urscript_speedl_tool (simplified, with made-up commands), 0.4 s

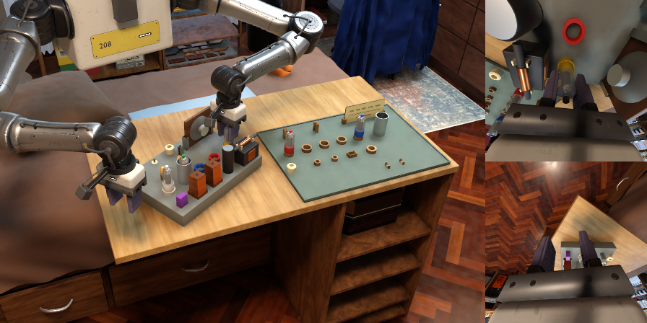R -254 851 919, 0 100 0, -89 0 46, 42. L -29 939 1314, 0 100 0, -77 0 63, 27. Base. Camera 1829, 1 62 78, 100 -1 0

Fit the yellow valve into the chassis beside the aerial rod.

right: speedl(in_tool([0.000, 0.000, 0.000, 0.00, 0.00, 0.00]), a=5)
right: rq_move(140)
left: speedl(in_tool([0.000, 0.000, 0.000, 0.00, 0.00, 0.00]), a=5)
left: rq_move(153)
set_base([0.000, 0.000, 0.000])
